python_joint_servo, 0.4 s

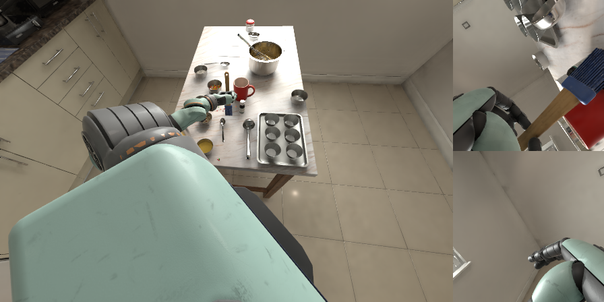R joints 121 51 -76 111 -152 79 -34, 495 53 1396, 50 83 -25, 85 -53 -8, 81, tips 13 -10 103, 18 89 104, 3 90 105. L joints -25 36 14 119 24 -16 -56, 387 485 945, 70 66 -25, -69 72 -3, 5, tips 15 -26 90, 15 -51 92, 5 -37 54. Torso joints 306. Head 52 60. Camera 64 53 1416, 25 39 -89, 78 -62 -5
right.servo_j([2.119, 0.896, -1.321, 1.939, -2.645, 1.375, -0.602])
right.gripper.move(0.081)
right.move_thumb(0.013, -0.010, 0.103)
right.move_index(0.018, 0.089, 0.104)
right.move_middle(0.003, 0.090, 0.105)
left.servo_j([-0.443, 0.624, 0.243, 2.070, 0.425, -0.285, -0.973])
left.gripper.move(0.005)
left.move_thumb(0.015, -0.026, 0.090)
left.move_index(0.015, -0.051, 0.092)
left.move_middle(0.005, -0.037, 0.054)
torso.move(0.306)
head.move(0.900, 1.052)

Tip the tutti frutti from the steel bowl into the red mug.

right.servo_j([2.119, 0.899, -1.320, 1.941, -2.644, 1.375, -0.602])
left.servo_j([-0.302, 0.989, 0.126, 1.708, 0.530, 0.005, -0.933])
left.gripper.move(0.000)
left.move_thumb(0.015, -0.030, 0.089)
left.move_index(0.016, -0.047, 0.090)
head.move(0.899, 1.050)
